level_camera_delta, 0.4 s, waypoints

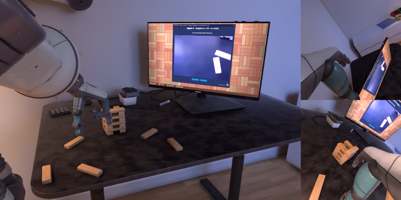R -193 342 746, 0 100 -1, 69 1 72, 66, tips 21 -1 153, 21 117 155, 9 54 93. L 100 -176 1159, 0 100 0, -86 0 -50, 119, tips 21 14 152, 30 -130 154, 6 -130 154. Camera 424, 0 32 95, 100 1 0

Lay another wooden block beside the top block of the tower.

R424539516500469501501t500500500i500499500m500500500 L500501502500500500500t500500500i500500500m500500500
